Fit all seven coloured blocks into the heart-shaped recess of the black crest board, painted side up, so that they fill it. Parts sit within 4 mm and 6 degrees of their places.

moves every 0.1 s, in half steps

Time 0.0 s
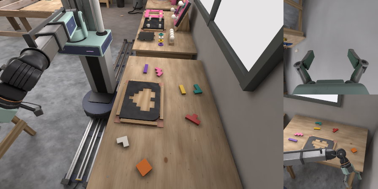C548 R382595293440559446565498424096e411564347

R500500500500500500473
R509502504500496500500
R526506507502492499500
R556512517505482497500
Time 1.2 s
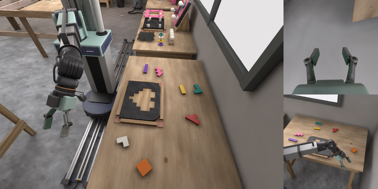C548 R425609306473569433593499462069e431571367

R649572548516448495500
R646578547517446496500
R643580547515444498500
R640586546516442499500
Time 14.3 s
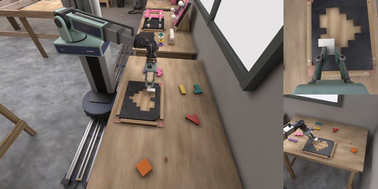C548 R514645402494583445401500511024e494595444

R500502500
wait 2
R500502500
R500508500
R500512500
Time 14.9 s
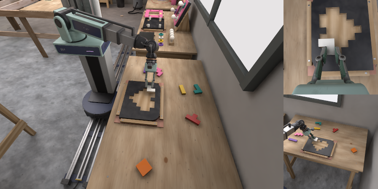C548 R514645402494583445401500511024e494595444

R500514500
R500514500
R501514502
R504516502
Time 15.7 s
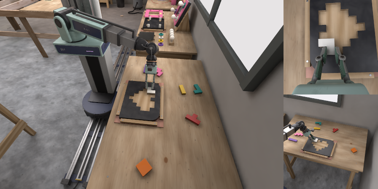C548 R514649402494583445401500511024e495598444

R500500500500500500510
R500500500500500500509
hold
hold
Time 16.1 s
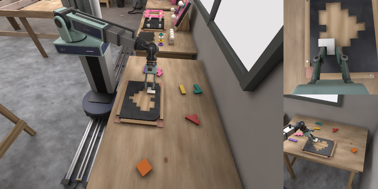C548 R514649402494583445401500511033e495598444

hold
hold
R500486500
R500470507
R497456537
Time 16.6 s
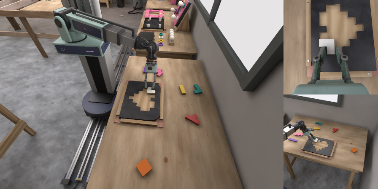C548 R514646403494583445401500511033e495597444

R495454574500502500510
R491464612
R491478639502502499500
R488490652503504501500
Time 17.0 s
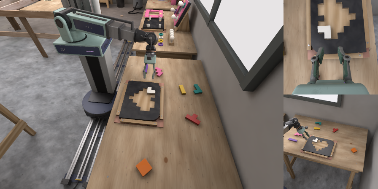C548 R513641418494583445401500512043e493592457

R489496658
R488500660
R488502657502502499500
R488504642502502499500
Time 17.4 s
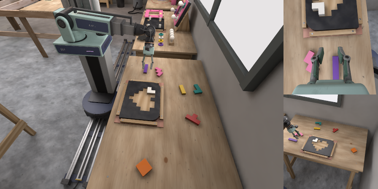C548 R511641446493583445401500514043e491591478

R492504621
R494508591503502501500
R496510562
R498512534
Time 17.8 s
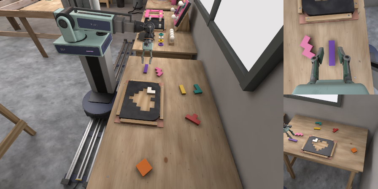C548 R510642460492584446401500514043e489591492

R499510517
R500510507
hold
hold
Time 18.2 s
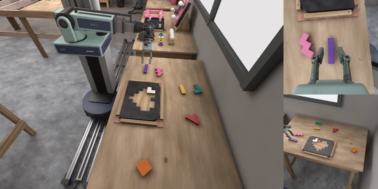C548 R510643462492584446401500514043e489593493

R500502500
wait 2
R498504494
R499508487
R495520477500502500500
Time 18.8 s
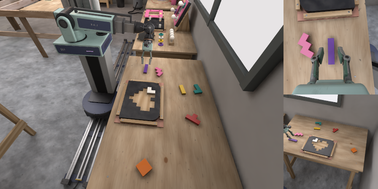C548 R510644461492584446401500514043e489593492

R495532473
R495542477
R499544487
R498538494
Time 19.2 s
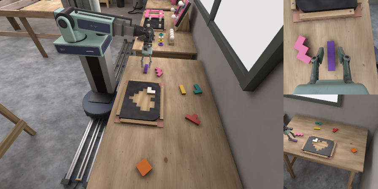C548 R509650457492584447401500515043e489598489

R499528498
R499518498
R500508500
hold
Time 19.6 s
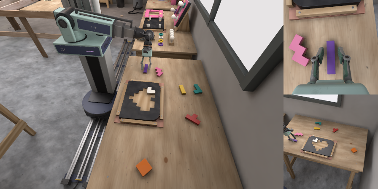C548 R509653457492584446401500515043e489601489

R500500500500500500470
hold
hold
hold
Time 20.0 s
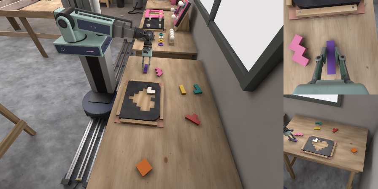C548 R509653457492584446401500515024e489601489

hold
hold
R500484500
R501466497
R499440477
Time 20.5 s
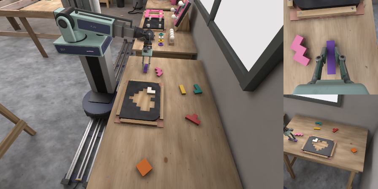C548 R509651457492584446401500515024e489599489

R498426452
R495436411500498500500
R494456378
R492478353
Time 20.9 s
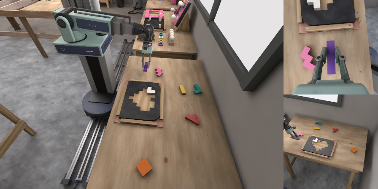C548 R508641446492584447401500515024e488591479

R493490343498498501500
R493496339497496499500
R493498339
R493500339
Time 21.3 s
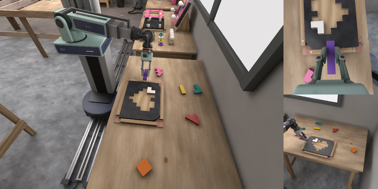C548 R507640423493584447401500514024e488590459

R493500343500498500500
R493502358500498500500
R493504377
R495506406497498499500
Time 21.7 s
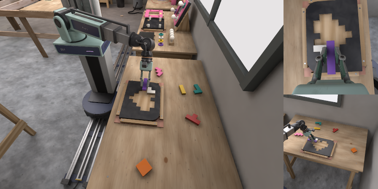C548 R506640399493585447401500513024e488590439

R497510436
R499510465
R499510484
R500508496
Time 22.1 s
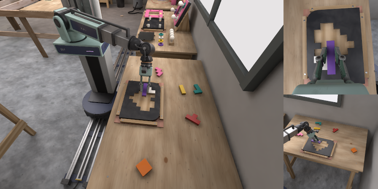C548 R506642389494584446401500512024e488592432

R500508500
hold
hold
hold
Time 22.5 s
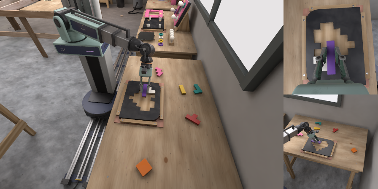C548 R506643389494584446401500512024e488593432

R500500500
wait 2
R500502500
R502504499
R502508499503500501500
R502512499
R500514500
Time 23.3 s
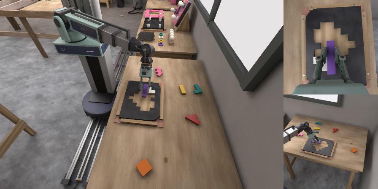C548 R506644388494584446401500512024e488593431

R500514500
R500514500
R500514500
R500516500
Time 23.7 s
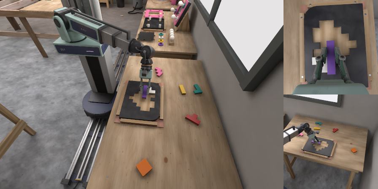C548 R506646388494585447401500512024e488595431

R500516500
R498514501
R498510501
R498506501
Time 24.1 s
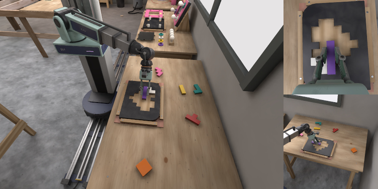C548 R506649388494585447401500512024e488597431

hold
hold
hold
R500500500500500500510
R500500500500500500509
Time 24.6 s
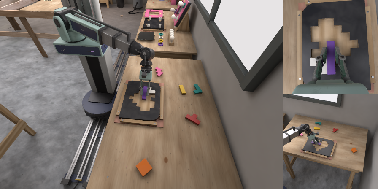C548 R506649388494585447401500512024e488598431

hold
hold
hold
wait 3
R500484500
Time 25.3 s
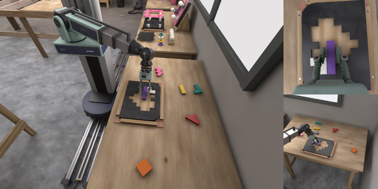C548 R506649388494585447401500512033e488598431

R506466501500498500500
R535454511500496500500
R572452523502492499510
R613466537503490501500
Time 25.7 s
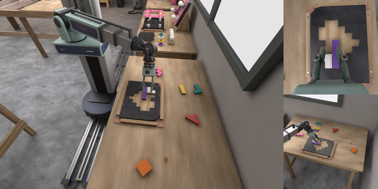C548 R510643390495585447400500510033e491593432

R640482549504488500500
R655492553504486500500
R661498556504484500500
R663500555504484500500
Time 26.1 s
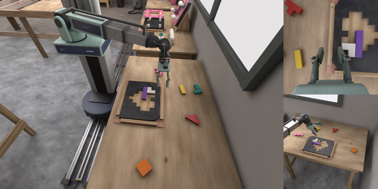C548 R533640398499586449400500503043e511590437

R664500557506484498500
R664500557507484500500
R663500555507484500500
R663500555506484501500
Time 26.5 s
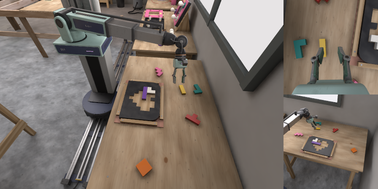C548 R560641407503587452400500494043e535589442

R660500555504484500500
R646502552504486500500
R629504546504488500500
R597506533504490500500
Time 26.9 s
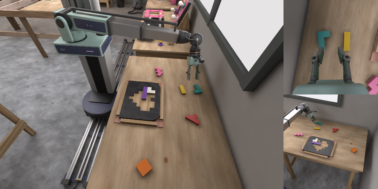C548 R586641416506589454401500485043e556589448

R567508524
R538510511
R519510507
R507508503
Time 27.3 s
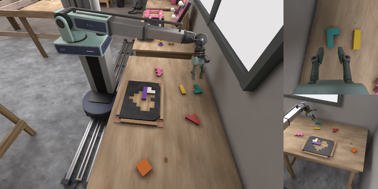C548 R593642418507589455401500483043e564590449

R501506502
R500504500
hold
R500502500
hold
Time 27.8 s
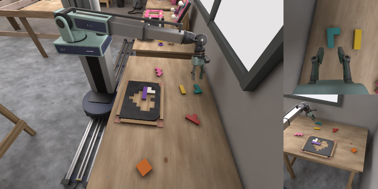C548 R593643418508589456401500483043e564591450

hold
R501504494
R501508487
R503522479500498500500
R504534476
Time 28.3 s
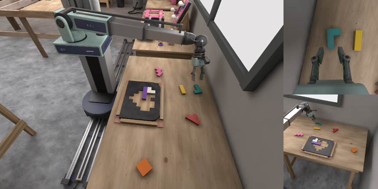C548 R593644417508589456401500483043e564592448

R503544479
R501546487
R501538494
R499526498
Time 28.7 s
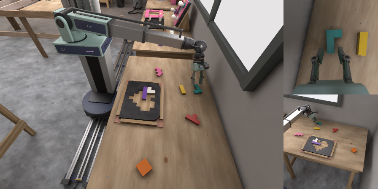C548 R593651414508589456402500482043e565598446

R500516500
hold
hold
R500500500500500500470
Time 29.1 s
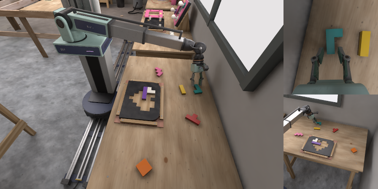C548 R593653414508589456402500482043e565600446

R500500500
hold
hold
hold
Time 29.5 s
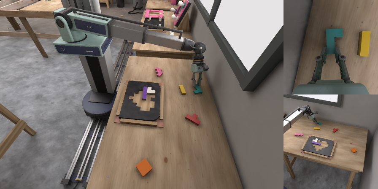C548 R593653414508589456402500482024e565600446

hold
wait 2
R500482500
R496460498500496500500
R479436490500478500500
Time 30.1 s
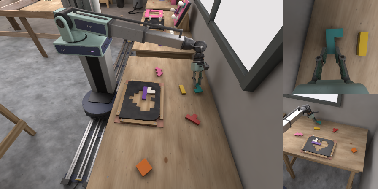C548 R593650414508589456402500481024e565598446

R457426477500456500500
R434436466500434500500
R419458459500418500500
R412480454499410498500
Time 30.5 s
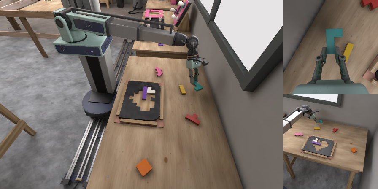C548 R583641409523590462415500448024e549589440

R409490454499406498500
R406496453499404498500
R406498453499404498500
R406500453499404498500
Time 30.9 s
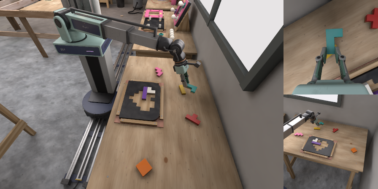C548 R570640402538589477447501415024e526588426

R407498455499404498500
R406498456498404501500
R404498454498404501500
R404500454500404500500
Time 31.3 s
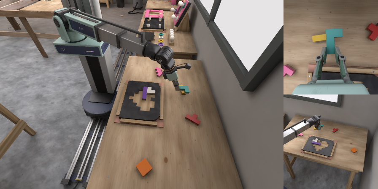C548 R555640395545589499497500400024e508588409

R404500454499404498500
R403500455499404498500
R403500455499404498500
R402498453500404500500
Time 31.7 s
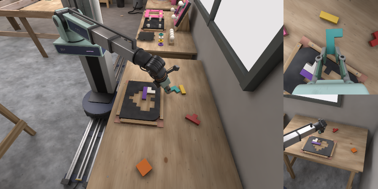C548 R537640386538589524553500415024e498588392

R402498453500404500500
R402500453500402500500
R402500453500404500500
R410502455501412502500
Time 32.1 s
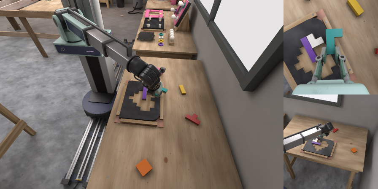C548 R521640379521589540589499454024e493588376

R420504460501422502500
R437508469500440500500
R456510478500456500500
R474510488
